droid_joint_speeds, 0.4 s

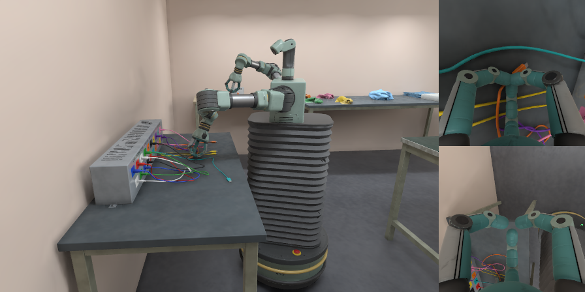R joints 144 72 -116 119 -124 117 24, 423 -412 268, 36 -13 -93, -87 31 -38, 13, tips 0 -14 132, 12 7 132, -13 8 133. L joints 96 38 -116 119 -152 111 105, 480 268 9, 27 41 -87, 49 72 49, 0, tips 0 3 132, 7 -5 132, -7 -5 132. Torso joints 278. Base. Camera 11 1543 487, 24 -92 -30, -97 -24 -2

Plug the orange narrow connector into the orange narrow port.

[0.00, 0.00, 0.00, 0.00, 0.00, 0.00, 0.00, 0.91, 0.000, 0.000, 0.000, 0.000, 0.000, 0.000, 0.000, 0.000, 0.000, 0.12, 0.02, 0.04, 0.04, 0.08, 0.07, -0.07, 0.88, 0.000, 0.000, 0.000, 0.000, 0.000, 0.000, 0.000, 0.000, 0.000, 0.000, 0.000, 0.000, 0.000]
